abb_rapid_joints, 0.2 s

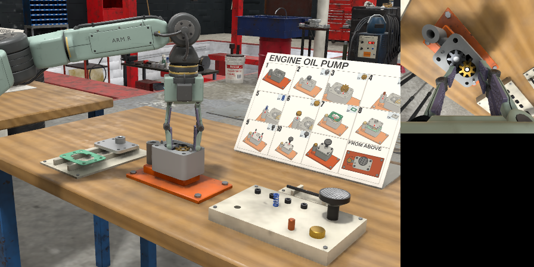R joints -70 98 82 88 -98 -99 90, 728 234 107, 0 0 -100, 94 -33 0, 48. Torso joints 617. Base. Camera 334 -716 420, 40 87 -28, 91 -41 1
MoveAbsJ [-69.7,98.4,81.6,88.0,-98.5,-98.6,89.8], vmax, fine, tool0;
g_MoveTo 48.1;
Set_torso [617.1];
Set_base [0.0,0.0,0.0];

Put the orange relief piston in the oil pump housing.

MoveAbsJ [-69.2,100.4,80.8,87.1,-100.3,-99.6,89.3], vmax, fine, tool0;
